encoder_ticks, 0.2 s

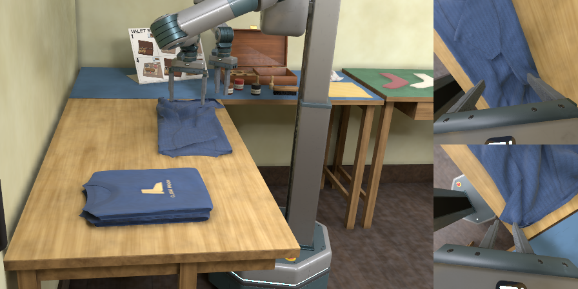R joints 69 35 -126 139 41 -75 57, 286 -168 76, 0 0 -100, 86 -51 0, 38. L joints 67 31 -104 125 58 -81 3, 405 104 105, 1 0 -100, 100 -9 1, 120. Torso joints 877. Base. Camera 108 2086 710, 8 -93 -37, -99 -10 5
2838,2446,609,3627,2515,1194,2696,38,2806,2404,868,3465,2706,1122,2086,120,877,0,0,2048

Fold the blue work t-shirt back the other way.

2814,2437,613,3622,2498,1182,2631,38,2768,2452,874,3490,2667,1118,2193,126,878,0,0,2048
